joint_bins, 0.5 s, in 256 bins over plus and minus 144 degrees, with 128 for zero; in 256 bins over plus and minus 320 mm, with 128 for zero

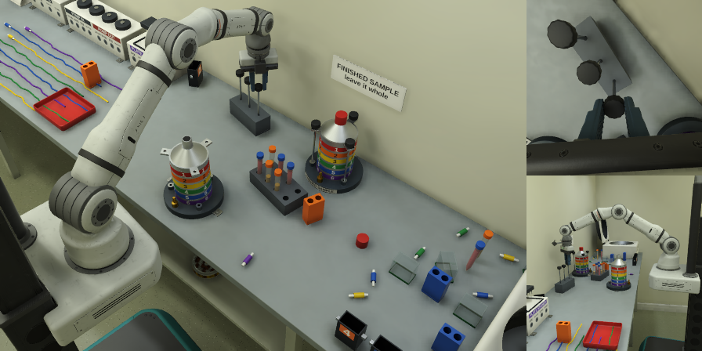R joints -15 52 62 0 66 -42, 729 181 176, 0 0 -100, 84 -54 0, 25. Torso joints 531. Base. Camera -170 -842 1203, 46 51 -72, 75 -67 0

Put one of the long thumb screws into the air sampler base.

128 123 127 128 134 126 0 128 128 128 128
